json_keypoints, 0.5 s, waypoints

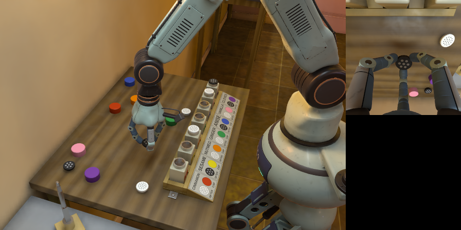R 432 50 924, 1 0 -100, 71 71 1, 28, tips 0 -21 146, 19 11 146, -20 11 146. Base. Camera 351 750 1570, 1 -79 -61, -100 -5 4
{"arm": {"points": [430.6, 50.2, 1043.6, 415.4, 33.4, 923.4, 449.4, 67.3, 923.9], "thumb": [0.0, -20.9, 146.3], "index": [19.2, 10.9, 146.0], "middle": [-20.0, 11.5, 146.2]}, "base": [0.0, 0.0, 0.000]}

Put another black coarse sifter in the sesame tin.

{"arm": {"points": [329.8, 65.0, 1087.1, 318.2, 53.3, 967.1, 341.6, 76.7, 967.1], "thumb": [0.0, -5.4, 139.0], "index": [0.2, 0.0, 135.2], "middle": [-0.7, 0.3, 135.3]}, "base": [-0.2, 0.0, 0.000]}
